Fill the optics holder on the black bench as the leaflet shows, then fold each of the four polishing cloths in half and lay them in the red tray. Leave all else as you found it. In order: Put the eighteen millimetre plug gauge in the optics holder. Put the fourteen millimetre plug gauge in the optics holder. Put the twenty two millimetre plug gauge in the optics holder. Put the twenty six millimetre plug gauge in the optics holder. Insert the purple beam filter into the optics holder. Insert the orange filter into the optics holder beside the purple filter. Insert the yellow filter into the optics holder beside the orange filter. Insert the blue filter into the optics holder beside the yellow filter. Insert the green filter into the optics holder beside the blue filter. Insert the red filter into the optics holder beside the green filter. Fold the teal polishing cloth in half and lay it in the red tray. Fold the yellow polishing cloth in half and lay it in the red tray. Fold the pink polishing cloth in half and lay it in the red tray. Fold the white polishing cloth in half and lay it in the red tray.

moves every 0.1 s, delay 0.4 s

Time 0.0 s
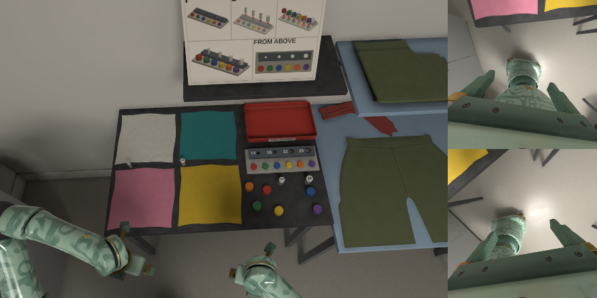C563 R523751262500600499597500474110e571702209 L435744273501600500597499474110e365688292

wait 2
B502499500
B504497500
R500500500 L500500500 B506495500
B507494500
B509493500
B511492500
B513490500
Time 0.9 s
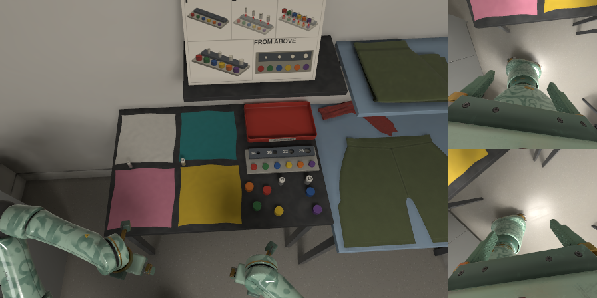C563 R524751263500600499597499474110e572702209 L436744274501600500597499474110e366688293

B514489500
B516488500
B518486500
B519485500
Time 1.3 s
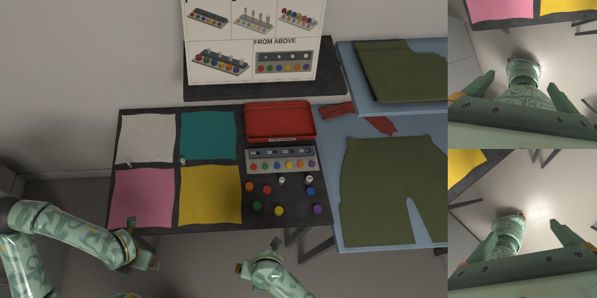C563 R528751266500600499597499474110e575702212 L440744277501600500597499474110e369688296

B520484500
B521484499
B523483500
B524482500
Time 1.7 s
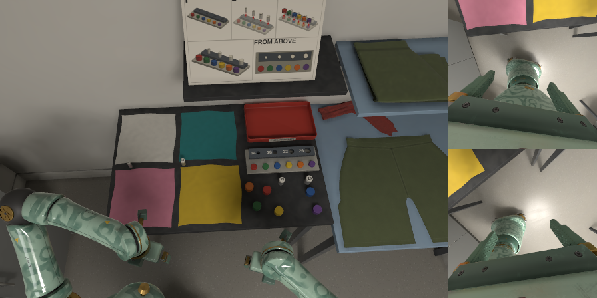C563 R535751271500600499597499474110e582702217 L447744282501600500597499474110e376688301

B525481500
B525480499
B526480500
B527480500
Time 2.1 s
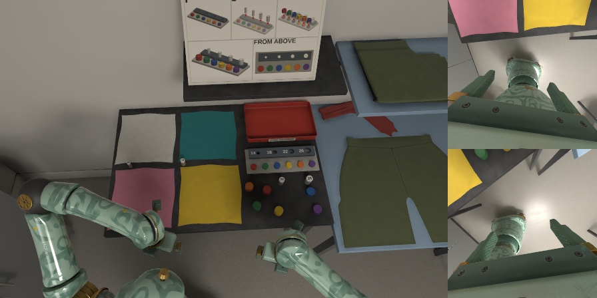C563 R544751278500600499597499474110e591702224 L456744289501600500597499474110e385688308

B528479500
B527479500
B527479500
B528478500
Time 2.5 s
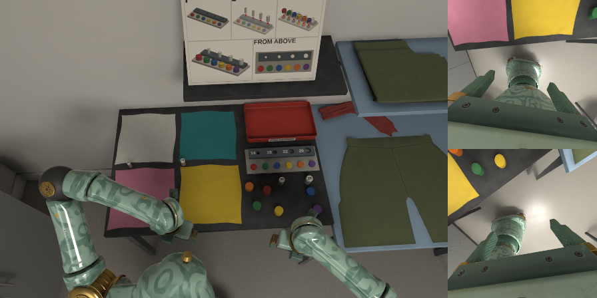C563 R553751285500600499597500474110e602702232 L466744297501600500597499474110e396688316

B528478500
B527479500
B527479499
B527480499
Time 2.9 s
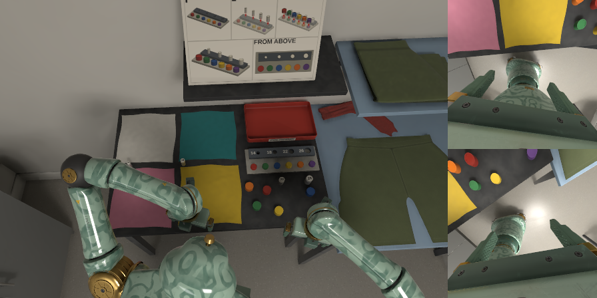C563 R566751295500600499597499474110e613702241 L478744306501600500597499474110e407688325

B526480500
B525481500
B525481500
B524482500
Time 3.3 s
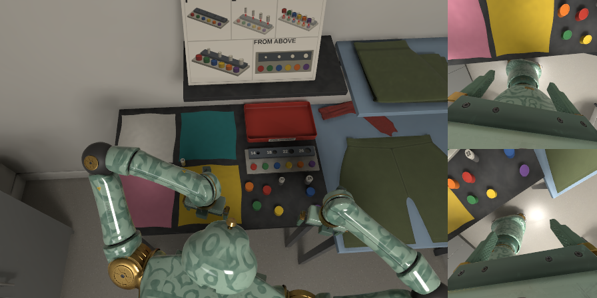C563 R578751304500600499597499474110e625702249 L490744315501600500597499474110e419688333

B522483500
B521483500
B520484500
B519486500
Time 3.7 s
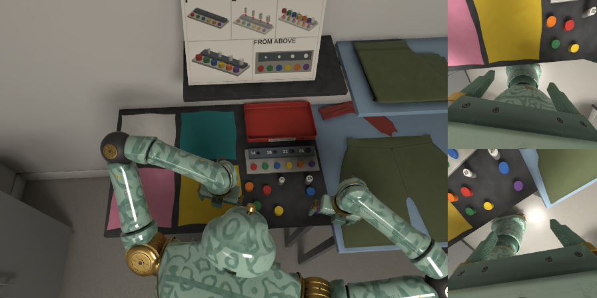C563 R588751312500600499597500474110e635702257 L501744323501600500597499474110e430688342

B517487500
B516488500
B514489500
B512491500
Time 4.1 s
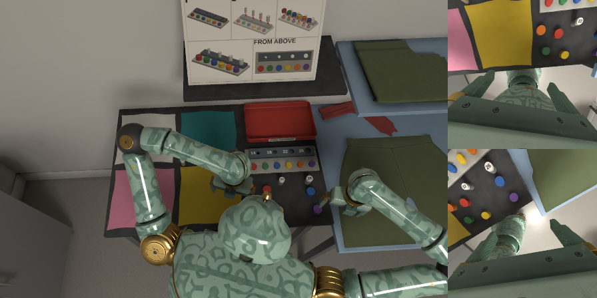C563 R598751319500600499597500474110e645702264 L510744330501600500597499474110e439688349

B510492500
B509493500
B507495500
B505496500
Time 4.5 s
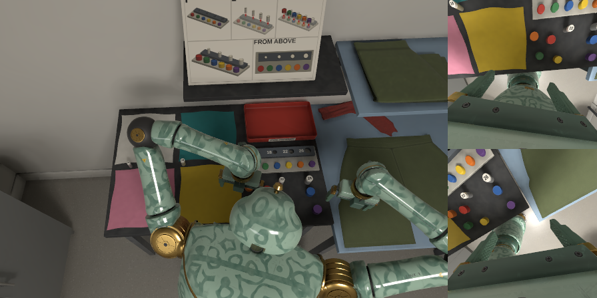C563 R604751324500600499597500474110e651702269 L516744335501600500597499474110e445688354

hold
hold
hold
hold
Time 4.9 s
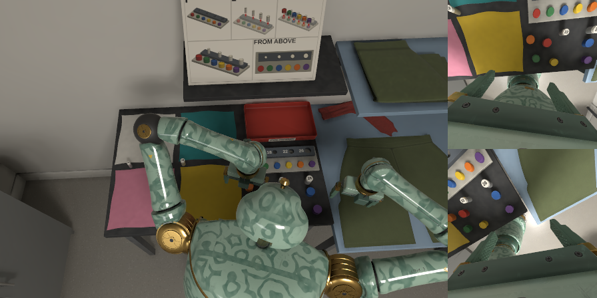C563 R607751326500600499597500474110e655702272 L519744337501600500597499474110e449688357

hold
hold
L495505502
L489511505500500500494
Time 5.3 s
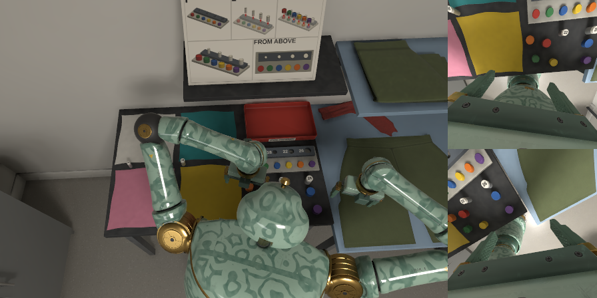C563 R607751326500600499597500474110e656702273 L520744338501600500597499474110e450688357

L481518509
L475523513500500500489
L471526516
L470526517500500500494
L469526518
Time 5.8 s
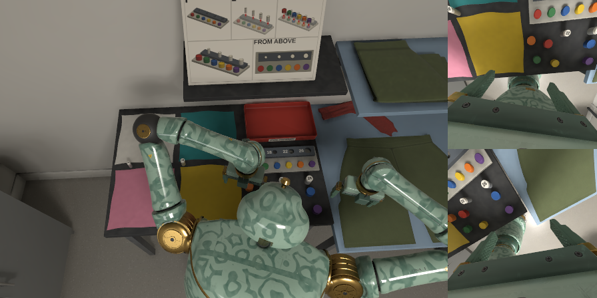C563 R608751326500600499597500474110e656702273 L518747339501600500597499474109e448690358

L470525519500500500494
L469524520
L469522521501500501493
L469520521
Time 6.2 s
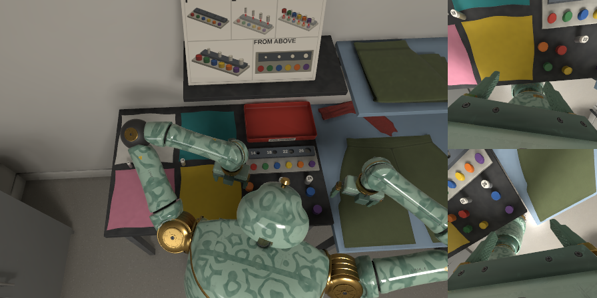C563 R608751326500600499597500474110e656702273 L506757345501600500597499474092e435700359

L469518522501499501493
L469518523500499500500
L469516524500500500492
L469515525
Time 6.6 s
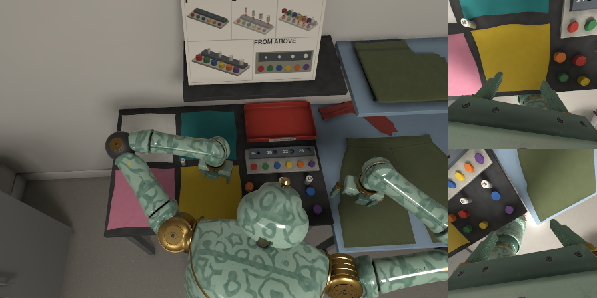C563 R607751326500600499597500474110e656702273 L493768354501600500597499474079e421712355

L469514526501500500492
L469514527
L469512528501500500493
L471510527
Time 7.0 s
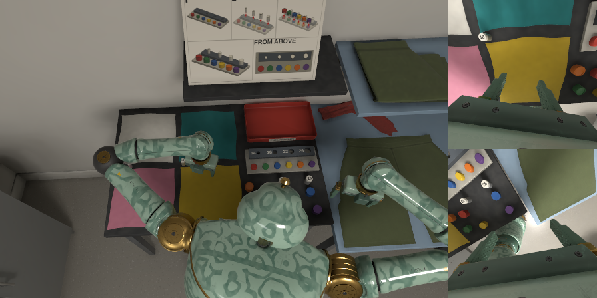C563 R607751326500600499597500474110e656702273 L480776363501600499597499475064e409722347

L474508525
L481505518
L488502512
L494501505
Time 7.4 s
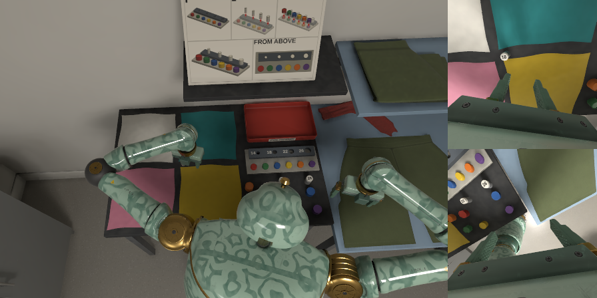C563 R607751326500600499597500474110e656702273 L467782375501600500597499475049e403728340

L498500501500500501497
hold
hold
hold
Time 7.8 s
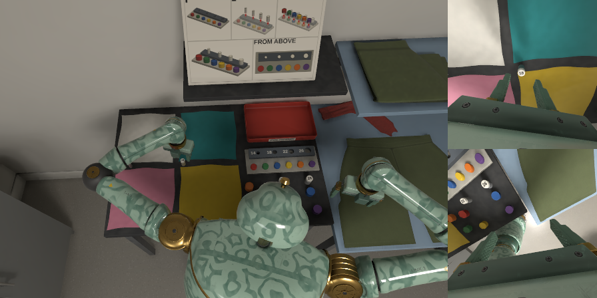C563 R607751326500600499597500474110e656702273 L458784382501600500597499475049e401729337

hold
hold
hold
L501499500
hold
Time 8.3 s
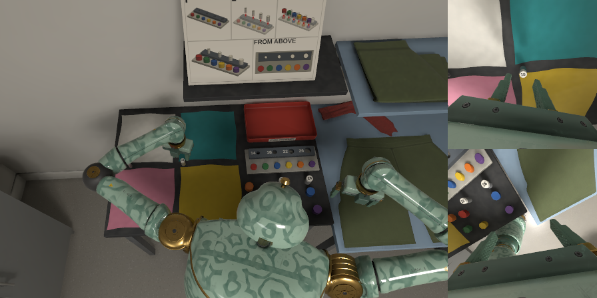C563 R608751326500600499597499474110e656702273 L457784383500600500597500475046e401729337

hold
L500499499
hold
L500500499
L500504500
L500508500500500499493
L500514501
L500519501501500499496
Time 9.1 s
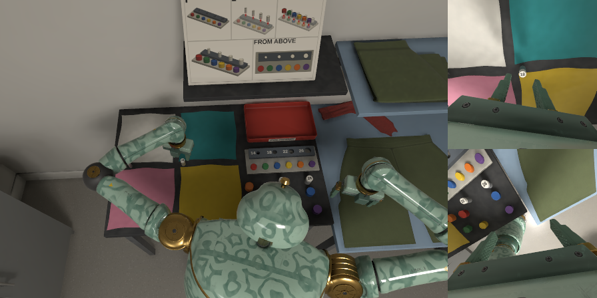C563 R607751326500600499597499474110e656702273 L458784383500600500597500475046e402729338

L500521500
L500520499
L500515499500500500500
L500509500
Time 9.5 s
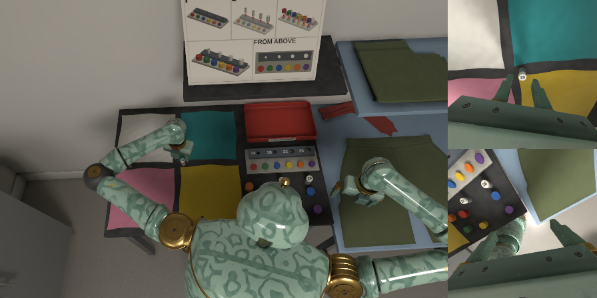C563 R608751326500600499597500474110e656702273 L458788383500600500597499475039e401730338

L500504500
L500501500500500500497
L500499500500500500497
hold
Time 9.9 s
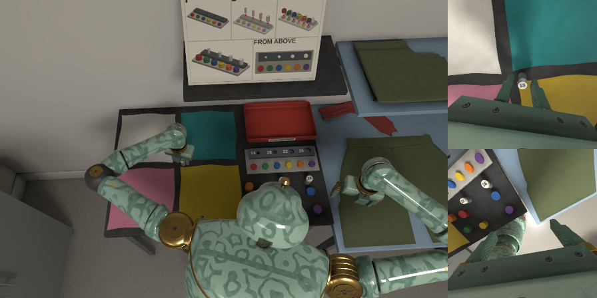C563 R607751326500600499597500474110e656702273 L458796383501600500597499474035e402732338

hold
hold
L500500499500500500468
hold
hold
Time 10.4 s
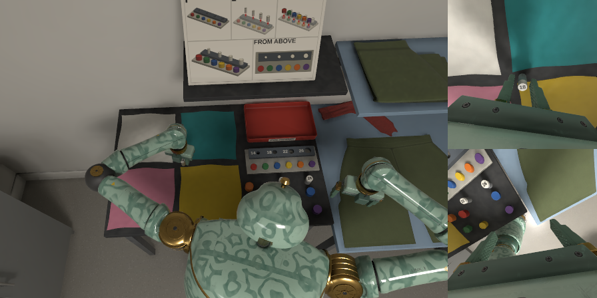C563 R608751326500600499597500474110e656702273 L458797383501600500597499475032e402733338

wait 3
L503491499
L506481500
L512474501
L518474501500500501500
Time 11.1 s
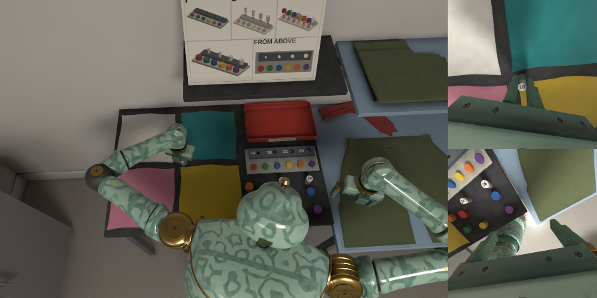C563 R608751326500600499597500474110e656702273 L458797383500600500597500474017e402733338

L526481502
L534489504
L541494505e528488530
L547495505e532487531
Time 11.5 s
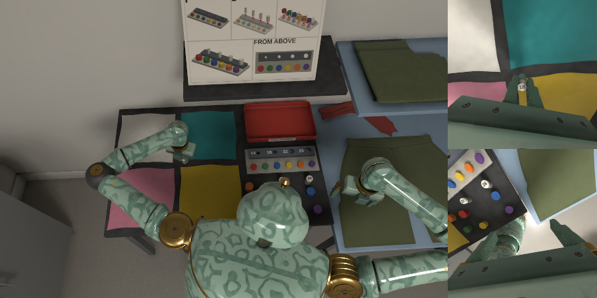C563 R607751326500600499597499474110e656702273 L460791384501600500597499475017e403731340

L551495506e537492532
L553497506e541495531
L555498506e545494529
L555498506
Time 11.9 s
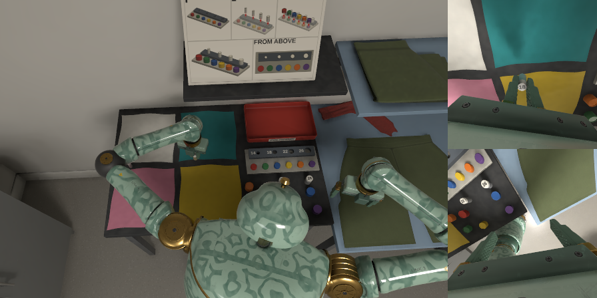C563 R607751326500600499597499474110e656702273 L474785385500600500597500475017e411727350

L553498506
L552499506
L549500505
L549501505
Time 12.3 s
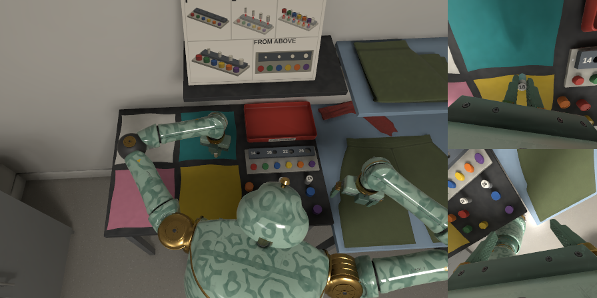C563 R607751326500600499597499474110e656702273 L496784388499600500597501475017e429724363

L549501505
L548501505
L549501505
L548502505
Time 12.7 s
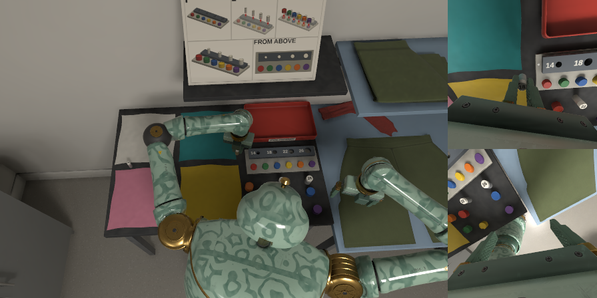C563 R608751326500600499597499474110e656702273 L518784391499600500597500475017e449722371

L544503505
L539503504
L529502503
L519501502
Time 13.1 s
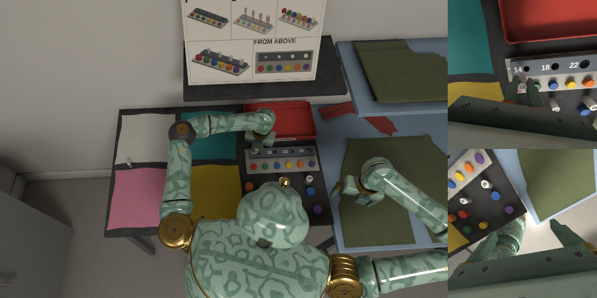C563 R608751326500600499597499474110e656702273 L536784393499600500597501475017e469723373

L508500501
L502500500
hold
hold
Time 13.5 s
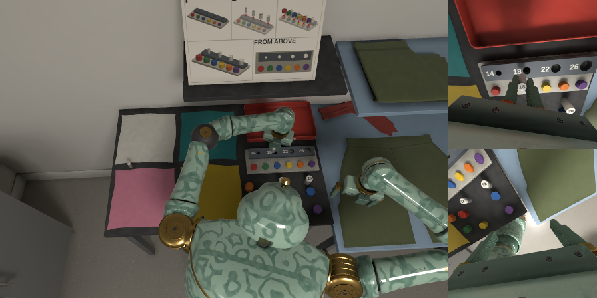C563 R608751326500600499597499474110e656702273 L555786395500600500597500475017e486725371

hold
hold
L499499501
hold
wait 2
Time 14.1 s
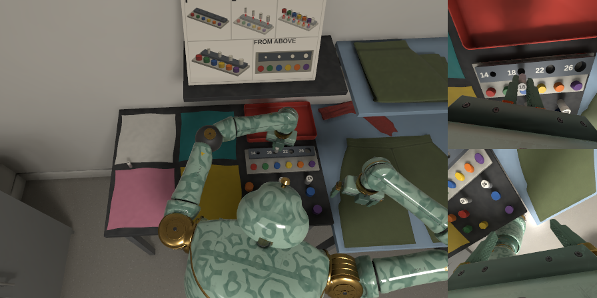C563 R608751326500600499597500474110e656702273 L557786395500600500597500475017e489726371

L499500500
L498503501
L498506502
L499507502
L500506500
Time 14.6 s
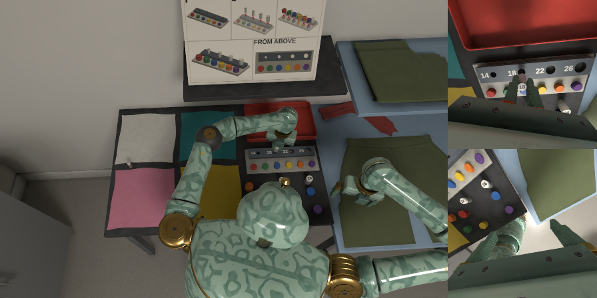C563 R608751326500600499597500474110e656702273 L557786395500600500597500475017e489726371

L500504499
hold
hold
hold
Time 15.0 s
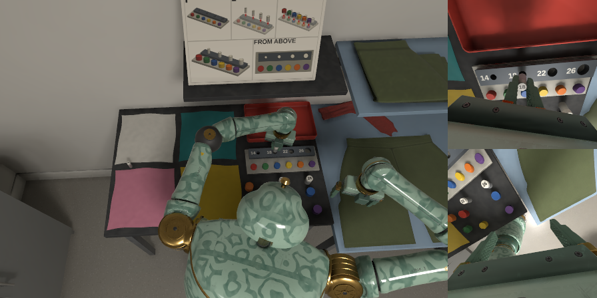C563 R608751326500600499597500474110e656702273 L556788396500600500597500475017e489727371

L500500500
L500501500
L500502500499500500500
L499503500
L500504500
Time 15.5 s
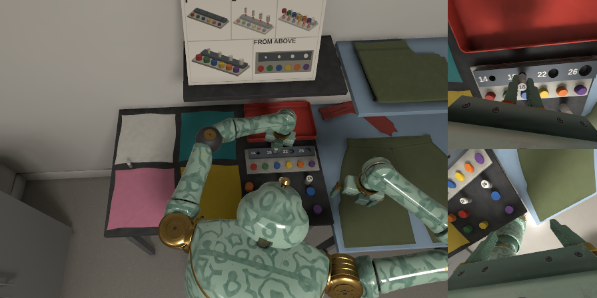C563 R608751326500600499597500474110e656702273 L556790396500600500597500475017e489728371

L500504499
L500504499
L499504499
L499504500
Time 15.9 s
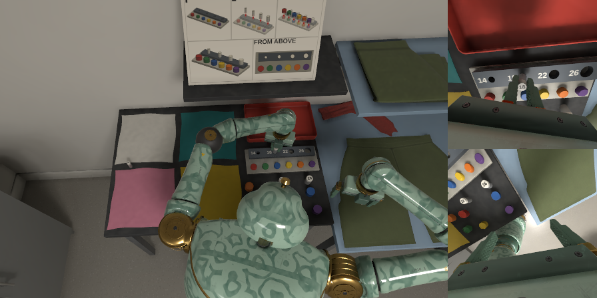C563 R608751326500600499597500474110e656702273 L556791396500600499597500475017e489729371

L500503500
L500502500
L500501499
hold
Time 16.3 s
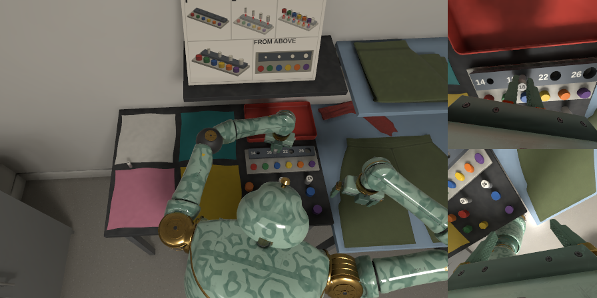C563 R608751326500600499597500474110e656702273 L556793396500600499597500475017e489730371

hold
hold
hold
L499500500
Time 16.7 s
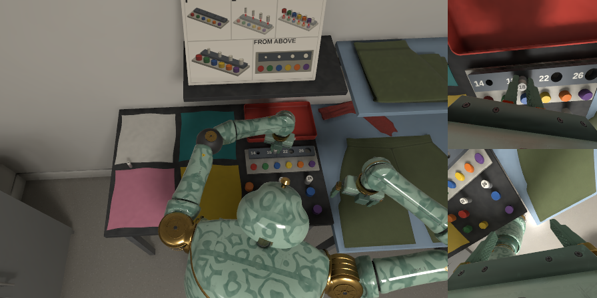C563 R608751326500600499597500474110e656702273 L556794396500600499597500475017e489731371

L500501500
L500502500
L500503500
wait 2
L500501500500500500510
L500500500500500500516
L500499499
hold
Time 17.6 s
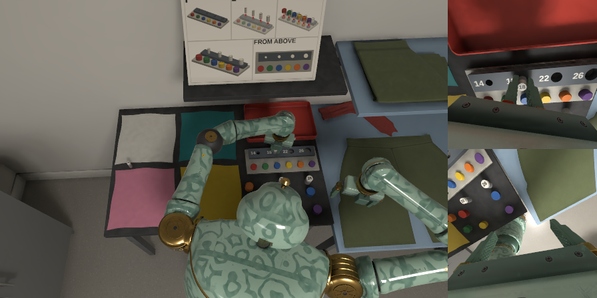C563 R607751326500600499597500474110e656702273 L556794396500600499597500475017e489731371

hold
L499499500
hold
hold
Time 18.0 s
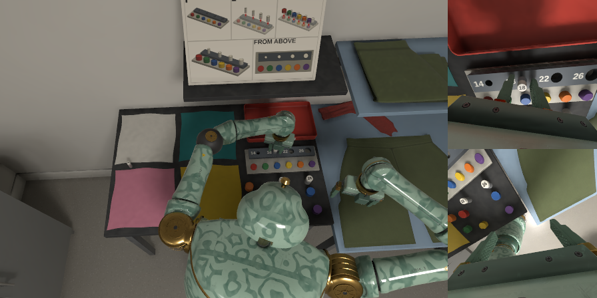C563 R608751326500600499597500474110e656702273 L556794396500600499597500475033e489731371

L500489500
L500480500501500500500
L497475499
L490476496
L473481493
L457487489500500500503
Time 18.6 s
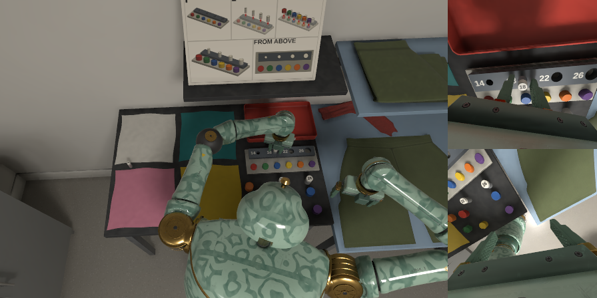C563 R608751326500600499597500474110e656702273 L556793396500600499597500475033e489730371

L448493488
L446496489
L449498491
L450499493
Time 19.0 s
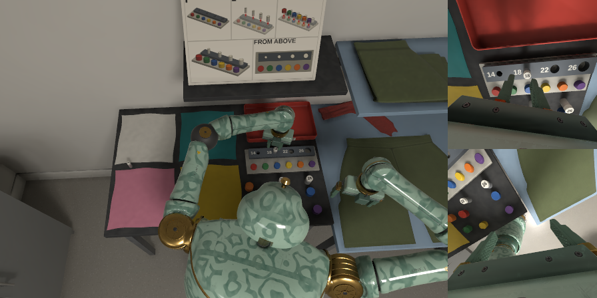C563 R608751326500600499597500474110e656702273 L551784395500600501597500475033e483724372

L451499494
L451499494
L452499494
L451500494
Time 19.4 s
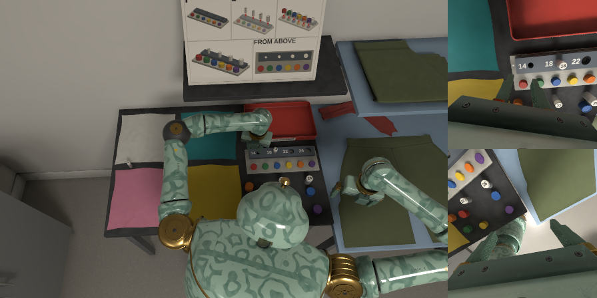C563 R608751326500600499597500474110e656702273 L530781391501600501597500475036e460721373

L451500495
L451500495
L451499495
L451499495500500501503
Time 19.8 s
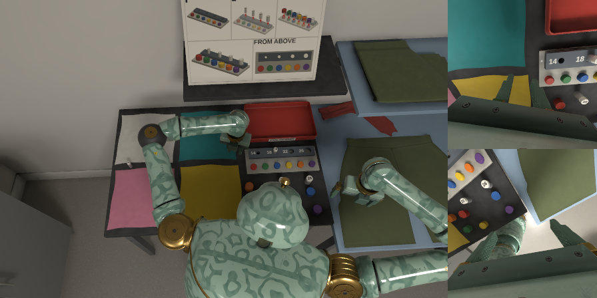C563 R608751326500600499597500474110e656702273 L510781388501600501597500475036e440721368

L451500495
L451500496
L451500496
L451500496
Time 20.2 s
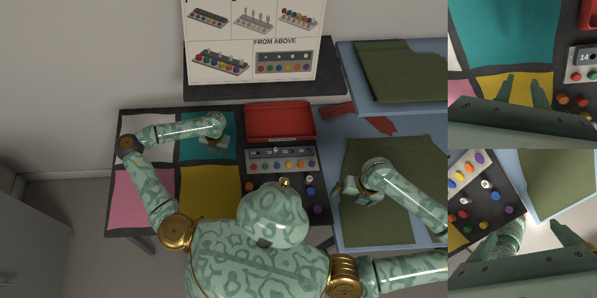C563 R608751326500600499597500474110e656702273 L490781386501600501597500475036e423723359

L451500496
L451499497
L452499497
L452500497
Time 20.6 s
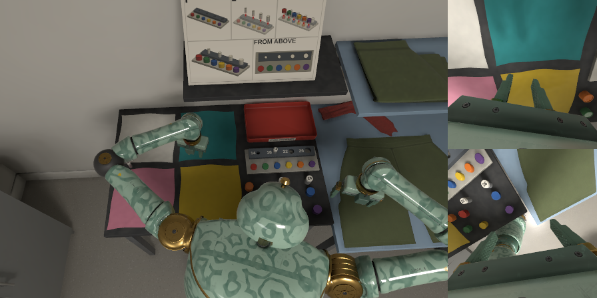C563 R608751326500600499597500474110e656702273 L469781384500600501597500475039e408726346

L452500497
L452500498
L452501498500500500500
L452504498
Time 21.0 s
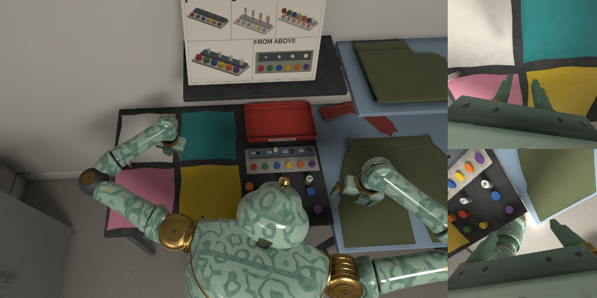C563 R608751326500600499597500474110e656702273 L449781383500600501597500475039e398730331

L452506497
L453506498e495507481
L457506498e496507486
Re501501500 L461507499e498507488
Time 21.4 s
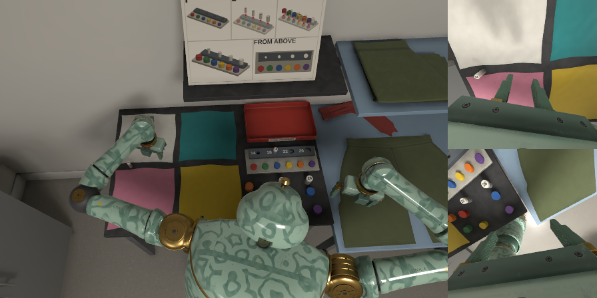C563 R608751326500600499597500474110e656702273 L429781382501600500597499474039e393733319

L471505499
L482503499
L492501499
L497500500
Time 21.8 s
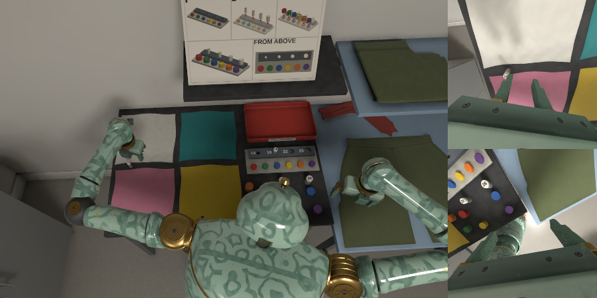C563 R608751326500600499597500474110e656703273 L411784381501600500597499475039e391736311

hold
hold
hold
hold
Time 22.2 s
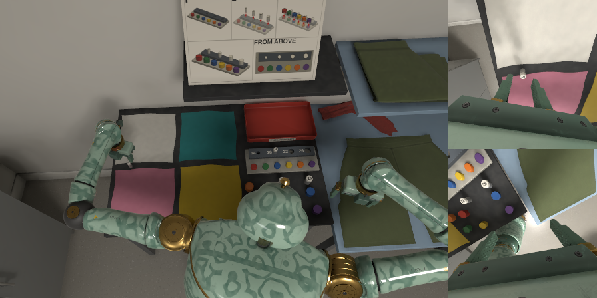C563 R607751326500600499597500474110e656703273 L401786380501600500597499475039e390737309

L501499500
hold
hold
hold
L501503498
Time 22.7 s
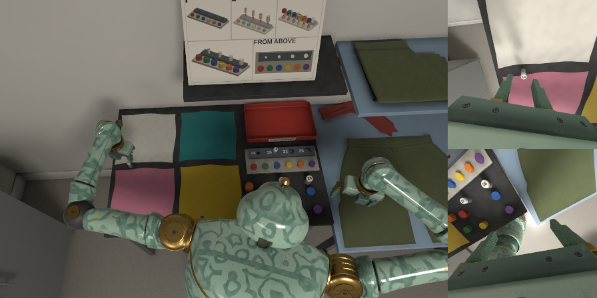C563 R607751326500600499597499474110e656703273 L400786380500600500597500475039e390737309

L502508497500500500495
L501513497
L501517497500500500496
L501518498
L501517499
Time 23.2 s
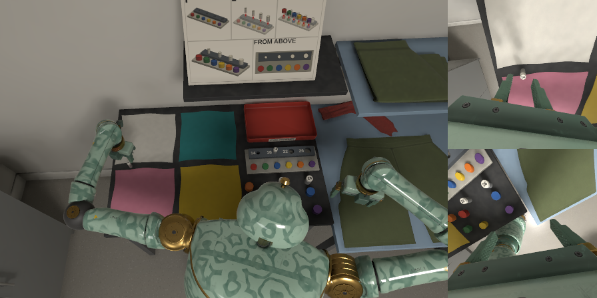C563 R607751326500600499597499474110e656703273 L401786380500600500597500475039e390737309

L500513500
L500508500
L500504499
L500501499
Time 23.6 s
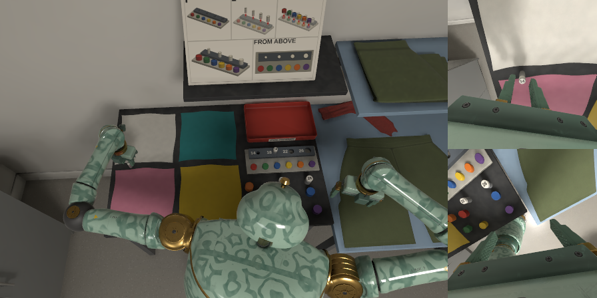C563 R607751326500600499597499474110e656703273 L401794379500600500597500475030e390737308

hold
hold
L500499500500500500470
hold
